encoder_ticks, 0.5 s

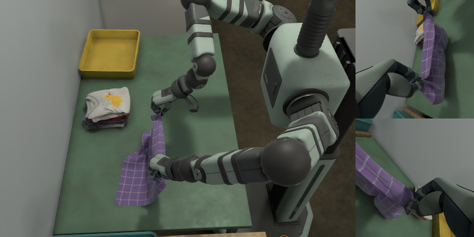R joints 114 7 66 118 78 33 24, 479 -32 971, 17 -1 -99, 99 -2 17, 0, tips 12 31 105, 18 41 105, 4 41 106, -10 38 102. L joints 143 41 8 123 -3 5 -76, 481 207 970, 17 -1 -99, -68 72 -12, 0, tips 14 -37 103, 18 -47 106, 4 -44 104, -10 -39 102. Torso joints 757. Base. Camera 449 741 1920, -3 -62 -79, -100 5 -1
3341,2131,2796,3394,2939,2420,2317,0,12,31,105,18,41,105,4,41,106,-10,38,102,3672,2519,2142,3444,2019,2103,1181,0,14,-37,103,18,-47,106,4,-44,104,-10,-39,102,757,0,0,2048

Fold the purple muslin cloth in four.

3365,2058,2699,3445,2849,2382,2411,0,17,65,87,15,21,94,4,31,100,-10,38,102,3622,2532,2115,3485,2017,2128,1161,0,17,-62,88,16,-27,96,4,-37,101,-10,-39,102,758,0,0,2048
